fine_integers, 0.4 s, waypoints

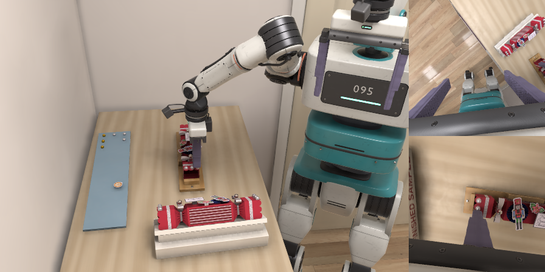R 270 -424 82, 1 0 -100, -87 -50 0, 0. L 372 -13 459, 0 0 -100, 0 -100 0, 128. Base. Camera 1179 25 856, -76 -35 -55, -42 91 0
26953,-42374,8231,27202,-15711,106,0,37204,-1257,45904,31413,0,5,12800,0,0,0

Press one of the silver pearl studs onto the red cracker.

27186,-42761,8648,27207,-15716,97,0,37227,-1293,45887,31416,1,0,12800,1,0,0
